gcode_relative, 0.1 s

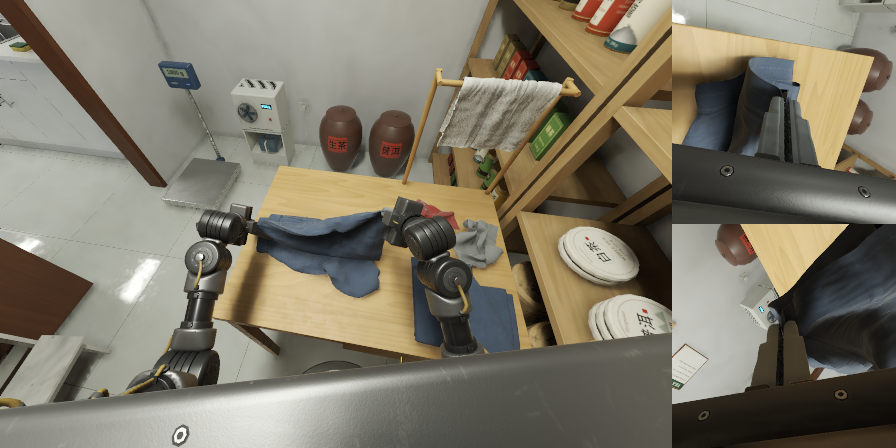R 527 -188 1025, 79 13 -60, -60 35 -72, 2. L 608 219 921, 62 -4 -78, 75 -27 61, 3. Base. Head -6 54. Camera 123 -9 1558, 58 -6 -81, -10 -100 0

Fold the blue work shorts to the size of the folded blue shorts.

T1 G91 G1 X-2.2 Y-2.5 Z-7.8 A-0.6 B2.2 C-0.2 S0.5
T2 G91 G1 X-6.5 Y-1.3 Z-5.5 A-0.1 B1.8 C0.0 S0.0
